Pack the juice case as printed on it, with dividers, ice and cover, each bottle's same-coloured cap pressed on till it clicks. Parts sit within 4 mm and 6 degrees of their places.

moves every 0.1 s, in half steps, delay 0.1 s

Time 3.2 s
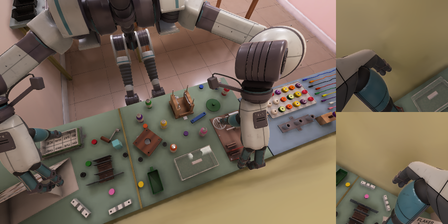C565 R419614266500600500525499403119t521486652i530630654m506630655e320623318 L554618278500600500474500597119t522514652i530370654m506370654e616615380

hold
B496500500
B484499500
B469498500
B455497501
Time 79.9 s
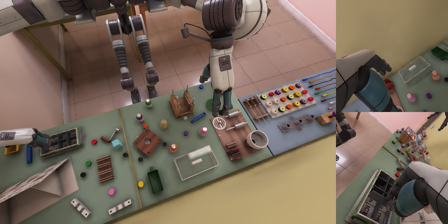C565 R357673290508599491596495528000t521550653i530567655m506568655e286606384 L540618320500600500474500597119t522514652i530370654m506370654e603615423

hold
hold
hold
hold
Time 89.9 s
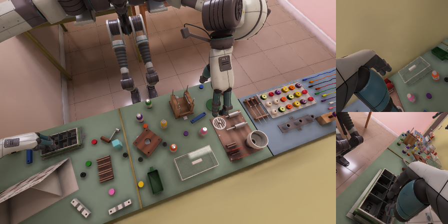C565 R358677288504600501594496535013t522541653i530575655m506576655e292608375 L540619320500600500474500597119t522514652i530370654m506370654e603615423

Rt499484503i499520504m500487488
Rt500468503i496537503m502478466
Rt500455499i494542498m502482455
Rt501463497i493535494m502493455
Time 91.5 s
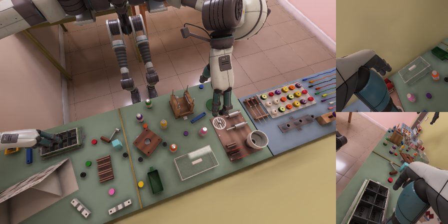C565 R369664289502600501599497516055t521505653i522607654m508554593e291605377 L540618320500600500474500597119t522514652i530370654m506370654e603615423

R571490502500536500500t500511500i500489500
R571494502500538500500t500511500i500489500
R571496502500538500500t500510500i500495500
R571498502497538500500t500510500i500495500
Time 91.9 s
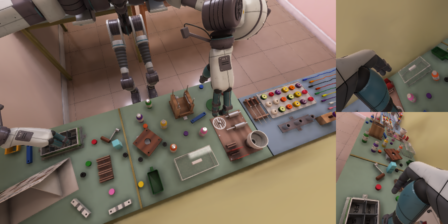C565 R384662289501600501599499488035t521518653i522594654m508554593e291604377 L540619320500600500474500597119t522514652i530370654m506370654e603615423

R573500501497538500500t500499500i500498500
R574500503500538500500t501506499i502489499m500500497e509494486
R574502503500536500500t501500500i500498500m500501500e517488475
R573502501498536501500t500504500i500499500m500500501e517494475
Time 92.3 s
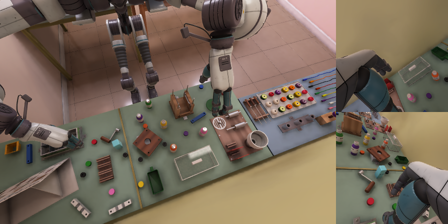C565 R400662289501600501592499461026t522524653i523587654m508554592e292603374 L540618320500600500474500597119t522514652i530370654m506370654e603614423

R571502502498538501500t500506500i500496500m500500501e524496468
R573500501497538500500t501514498i502486498m500500496e527496466
R571504502498536501500t500501500i500501500m500500501e532498459
R573502501498536501500m500500501
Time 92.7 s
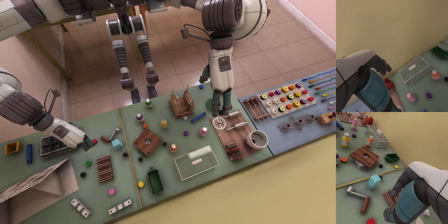C565 R415662289501600500578500437013t522533652i524580654m508554590e297602367 L540618320500600500474500597119t522514652i530370654m506370654e603615422

R572508504498538501500t499493501
R573508501498538501500
R571514502498536501500
R561522502498532501500
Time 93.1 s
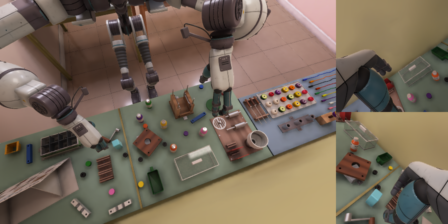C565 R431663290500600500558500419023t521527653i523588654m508554593e307602356 L540618320500600500474500597119t522514652i530370654m506370654e603615422

R544530503498522501500
R526526501498512501500
R511512502500506500500
hold
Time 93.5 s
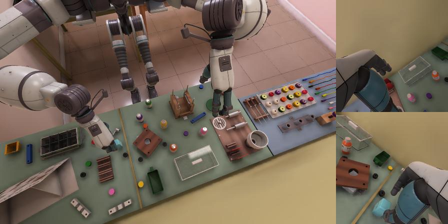C565 R439668290499600499546500411024t521527653i523589654m508554593e316605348 L540619320500600500474500597119t522514652i530370654m506370654e603615422

R500500500
hold
hold
R500514500e500498500
R500528500500498500500e498504501
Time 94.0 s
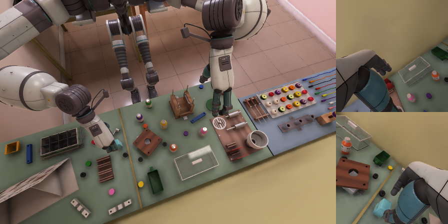C565 R439668290500600499545500411024t521527653i523589654m508554593e317606348 L540618320500600500474500597119t522514652i530370654m506370654e603615422

R500536500e498510501
R501534502500498500500t500502500
R500522500t500506500i500497500
R500510500
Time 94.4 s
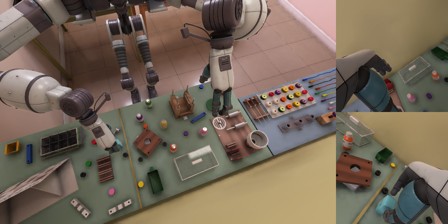C565 R439675290499600500546500411023t521527653i523589654m508554593e317607348 L540619320500600500474500597119t522514652i530370654m506370654e603615423

R500504500i500497500
Rt500504500i500497500
Ri500497500
Rt500504500i500496500
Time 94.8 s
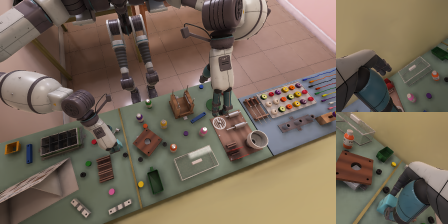C565 R439676290499600499547500411016t522533653i523585654m508554593e317608348 L540618320500600500474500597119t522514652i530370654m506370654e603615423

Rt500504500
R498496501t500501500i500499500
R493476500500498500500t500505499i500495499m500500498
R486454501500492500500t500509498i501491498m500499496
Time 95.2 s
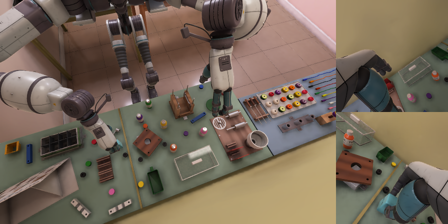C565 R439676290499600500547500412013t522535654i523584655m508554593e317608348 L540619320500600500474500597119t522514652i530370654m506370654e603615423

R464444502500482500500t501510497i502489497
R439446505502472499500t501512497i502488497m500500496
R424458504502466499500m500500496e432474562
R419474505500464500500m500500496
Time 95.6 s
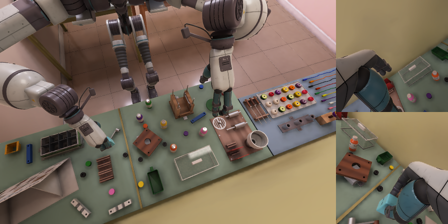C565 R430665291500600499560500420011t521536653i523582654m509554588e309604354 L540619320500600500474500597119t522514652i530370654m506370654e603615423

R421486503500464500500m500500496
R421492503502464499500
R420496502502464499500m500500496
R418498503502464499500
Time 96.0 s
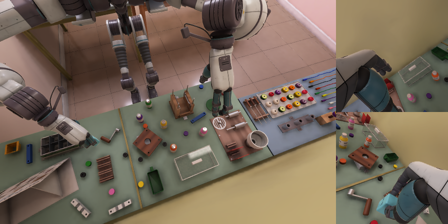C565 R413662292500600499579500438011t521536653i523582654m509554583e297602367 L540619320500600500474500597119t522514652i530370654m506370654e603615423

R419500505503464500500m500501497
R421500503501464502500e472494540
R421500503500464500500
R421500503503464500500t502512497m500501498
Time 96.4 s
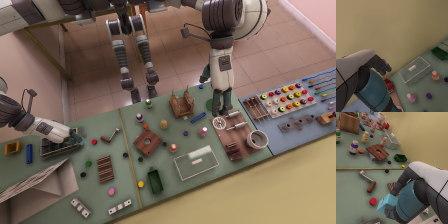C565 R396662293500600499592500462011t521536653i523582654m509555580e290602377 L540618320500600500474500597119t522514652i530370654m506370654e603615423

R419502505503464500500
R420500502501464502500
R419502505501464502500
R422502505501464502500
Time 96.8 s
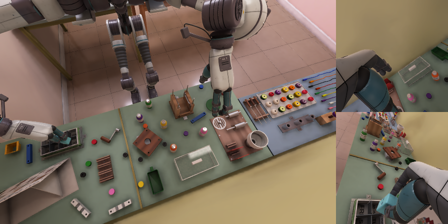C565 R379662294500600499599500487012t522536653i523582654m509556578e287602383 L540618320500600500474500597119t522514652i530370654m506370654e603615423

R420502506501464502500
R421504503501464502500
R421508503502464503500
R425510503502466503500e502498496
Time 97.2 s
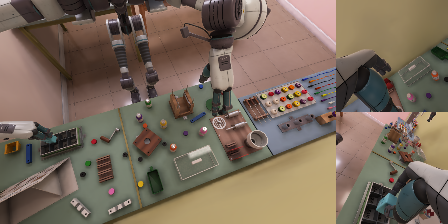C565 R362662295501600498599500514012t522536653i523582654m509556578e285603386 L540618320500600500474500597119t522514652i530370654m506370654e603615423

R441512504504474502500e502496496
R460514502502482503500
R480512503502490503500
R493504500501496502500
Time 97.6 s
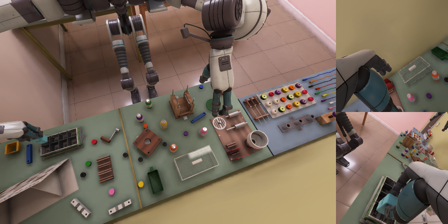C565 R351665296500600499595500531012t522536653i523582654m509556578e285603385 L540619320500600500474500597119t522514652i530370654m506370654e603615423

R500500500
hold
R500502500
R497516500500502500500
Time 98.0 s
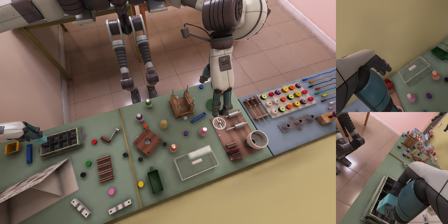C565 R350665296500600500595500532012t522536653i523582654m509556578e286603385 L540618320500600500474500597119t522514652i530370654m506370654e603615423

R496530498500504497500
R496540498
R497542500
R500534500
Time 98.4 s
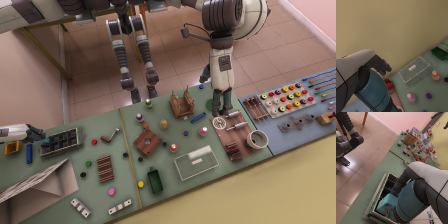C565 R350672296501600500595499530012t522536653i523582654m509556578e286604385 L540618320500600500474500597119t522514652i530370654m506370654e603615423

R500518500
R500506500
hold
hold
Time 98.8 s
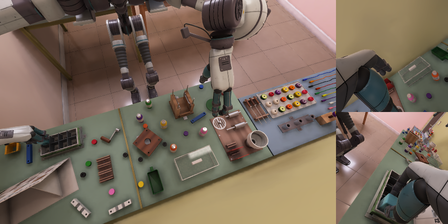C565 R350676296501600500595499530012t522536653i523582654m509556578e286605385 L540618320500600500474500597119t522514652i530370654m506370654e603615423

Rt501506499i500495499
Rt500501500i500499500
R500498500t500499500i500501500
hold
Rt500499500i500501500
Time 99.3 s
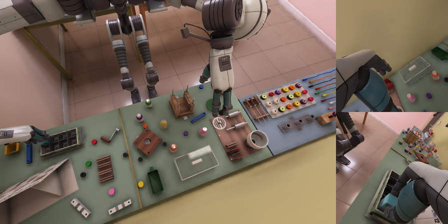C565 R350675296501600500595499530014t522535653i523583655m509556578e286605385 L540618320500600500474500597119t522514652i530370654m506370654e603615423

Rt500499500i500501500
Rt500497500i500503500
hold
Rt500497500i500501500m500499502
Rt500497500m500499507
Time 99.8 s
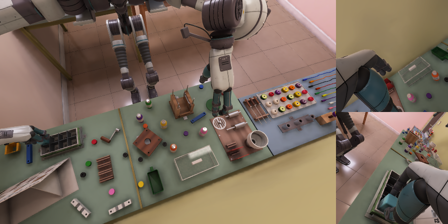C565 R350675296501600500595499530019t521532653i523587655m509556578e286605385 L540618320500600500474500597119t522514652i530370654m506370654e603615423

R500496500m500501508
R502474499m500500507
R508452497500504500500t500501500m500499509
R528444487500514500500i499499500m500499503
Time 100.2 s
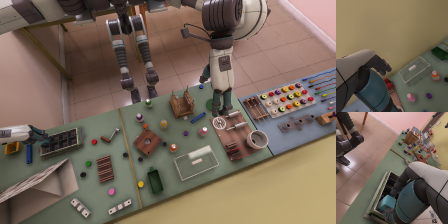C565 R350672295501600500596499530020t521530653i523586655m509555587e286604385 L540619320500600500474500597119t522514652i530370654m506370654e603615423

R548450477501524502500m500500503
R566468469500532500500i500499500m500500502e510490480
R572486467500536500500m500500503
R571496465498538501500
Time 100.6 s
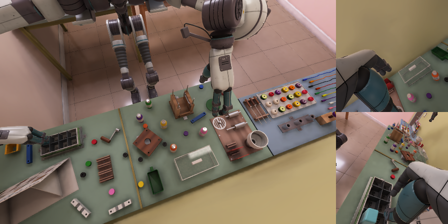C565 R361663290500600500599500511018t521531653i523586655m509554592e287603383 L540618320500600500474500597119t522514652i530370654m506370654e603615423

R572498467498538501500
R572500467499538498500
R574500466499536498500
R574502466497536500500
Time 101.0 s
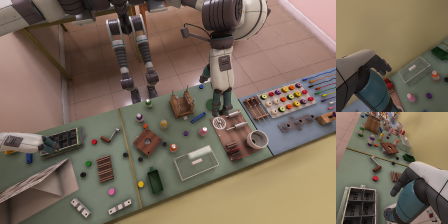C565 R376662283500600501599501483018t521531653i523586655m509554593e290603377 L540618320500600500474500597119t522514652i530370654m506370654e603615423

R574502466497538500500e520492470
R572502467497538500500e522490469
R572500467497536500500e525492467
R569510469497534500500e527496466
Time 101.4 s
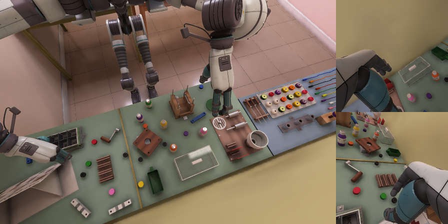C565 R392662275499600500590501457018t521531653i523586655m509554593e295602370 L540618320500600500474500597119t522514652i530370654m506370654e603615423

R562524472498532501500
R545556480500524500500
R531580485497516500500
R514586492497508500500
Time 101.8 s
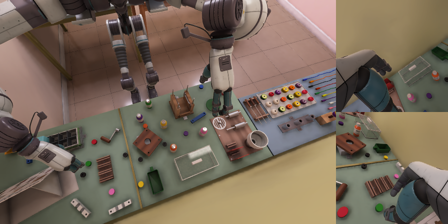C565 R404670270499600501580501440018t521531653i523586655m509554593e301602363 L540619320500600500474500597119t522514652i530370654m506370654e603615423

R505570496e509514491
R500542500e502508499
Re500502500
hold
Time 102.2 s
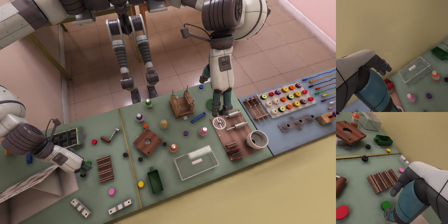C565 R405682269499600500578500438018t521531653i523586655m509554593e303606360 L540618320500600500474500597119t522514652i530370654m506370654e603615423

hold
R500522500
R500538500500502500500t500502500i500499500
R500534500t500505500i500496500
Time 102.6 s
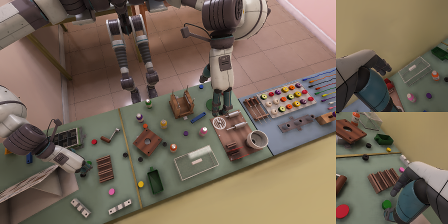C565 R405685269499600499578500438018t521531653i523586655m509554593e303606360 L540618320500600500474500597119t522514652i530370654m506370654e603615423

R499514498t500505500
Rt500505500i500496500
Rt500504500i501495500
Rt500504500
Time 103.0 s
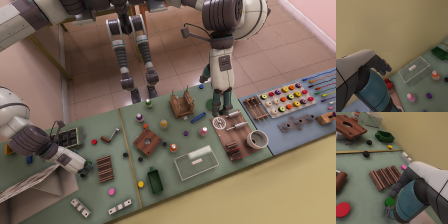C565 R405688269499600499578500437011t522536653i523582655m509554593e304608360 L540618320500600500474500597119t522514652i530370654m506370654e603615423

Rt500504500i501495500
Rt500502499i500497499
R500498500t500505498i500494498m500500497
R501474502t501507498i501493498m500499496
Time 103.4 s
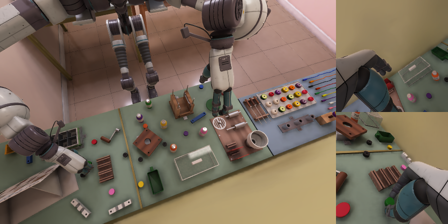C565 R405688269499600499578500437008t521538653i523580655m509554593e304608360 L540618320500600500474500597119t522514652i530370654m506370654e603615423

R505442506500498500500t501508498
R517416520500492500500m500500496e495472504
R532408534500486500500m500500496e495470504
R549420551500480500500m500500496e500478500
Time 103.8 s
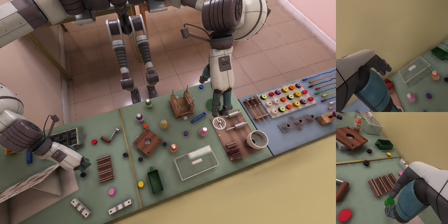C565 R407675272499600499580500440007t521539653i524579655m509554588e303605361 L540618320500600500474500597119t522514652i530370654m506370654e603615423

R560440565503476500500m500500496e505484494
R570464575503474500500e512488486
R573482580502470499500m500500496e515496484
R576490580502470499500e522498479
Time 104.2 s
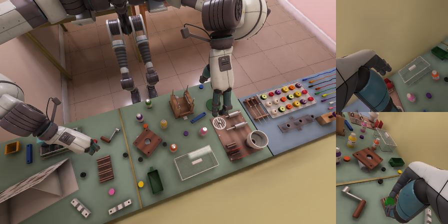C565 R421663286499600499589500455007t522539653i524579655m509554583e303601360 L540619320500600500474500597119t522514652i530370654m506370654e603615423

R575498582500470500500m500501497e522500476
R576502583502470499500e527502473
R576502583503470500500e532504469
R576496580502470499500m500501498e540500466
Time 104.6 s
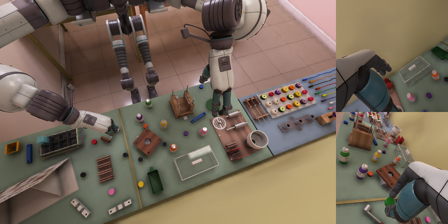C565 R437663303499600499597500476008t522539653i524579655m509555580e308601355 L540619320500600500474500597119t522514652i530370654m506370654e603615422

R576502583502468499500e544502463
R575500582502470499500e544502463
R575502582502470499500e550504461
R575502582500470500500e556504459
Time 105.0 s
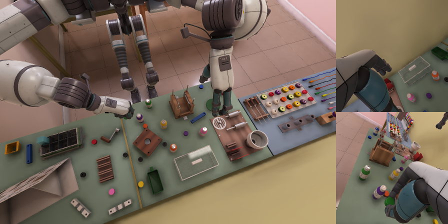C565 R453663321499600499600501499008t522539653i524579655m509556578e317601348 L540619320500600500474500597119t522514652i530370654m506370654e603615423

R576504583500470500500e563504457
R575508582502470499500e570506456
R570512575502472499500e572512460
R555520559502478499500e559516469
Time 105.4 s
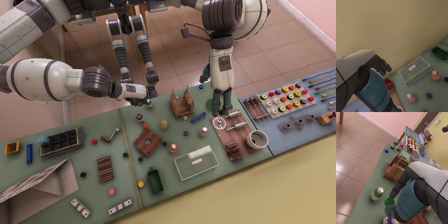C565 R469664339499600499598501521008t522539653i524579655m509556578e331601338 L540619320500600500474500597119t522514652i530370654m506370654e603615423

R537524540502486499500e537514480
R517518520
R504506505500498500500
hold
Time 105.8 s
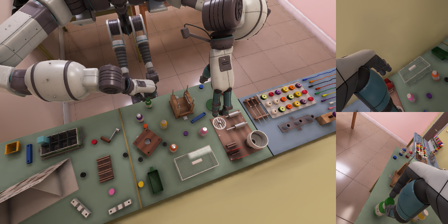C565 R476668346500600499596501529008t522539653i524579655m509556578e340604333 L540619320500600500474500597119t522514652i530370654m506370654e603615423

hold
R499502498t502508498i501492498m500500501
R497506500t502511497i501489497
R497510500t502512497i501488497
R500512500
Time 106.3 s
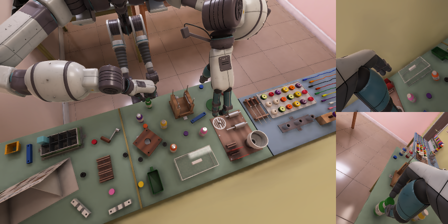C565 R476668346499600499595501530008t522539653i523579655m509556579e340604334 L540618320500600500474500597119t522514652i530370654m506370654e603615423

R500514500
R500518500
R500522500
R500522500
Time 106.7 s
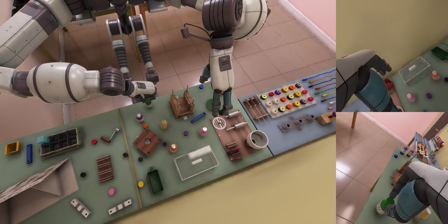C565 R476671346500600499595501530007t522539653i523579655m509556579e340606334 L540618320500600500474500597119t522514652i530370654m506370654e603615423

R500520500
R500518500
hold
hold
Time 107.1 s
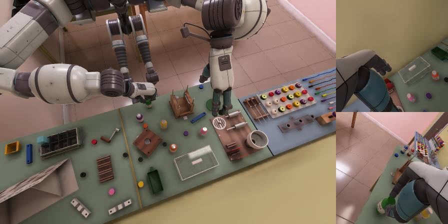C565 R476673346500600499596501530007t522539653i523579655m509556579e340607334 L540618320500600500474500597119t522514652i530370654m506370654e603615423

R498504501
R498498501t501508498i501491498
R500496500t500503499i500497499
Rt500499500i500500499
